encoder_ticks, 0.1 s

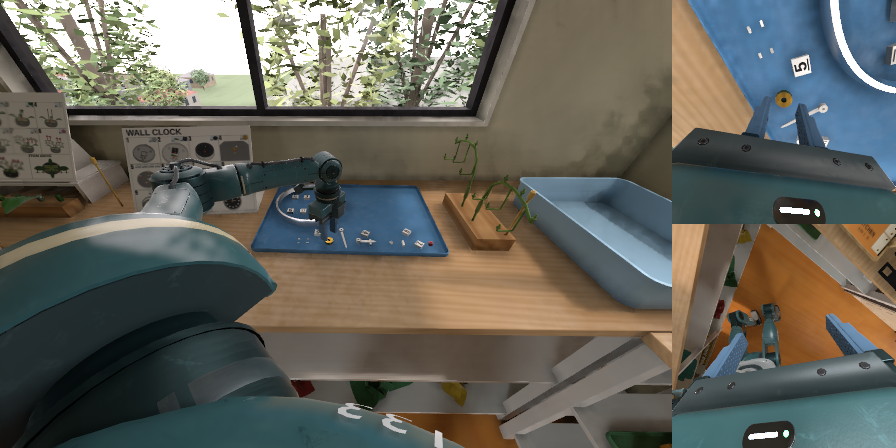R joints 153 58 -115 100 -53 114 -137, 349 -312 403, 0 0 -100, 0 -100 0, 110. L joints 61 72 -67 90 81 -86 117, 448 449 43, 1 0 -100, 99 17 1, 35. Torso joints 328. Base. Head 45 38. Camera 90 61 488, 56 56 -62, 71 -71 0
3784,2708,744,3182,1442,3345,484,110,2747,2864,1290,3073,2975,1073,3374,35,328,0,0,2048,2560,2481

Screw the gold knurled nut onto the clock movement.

3784,2708,744,3181,1442,3345,484,110,2745,2864,1290,3072,2975,1075,3374,35,328,0,0,2048,2560,2481
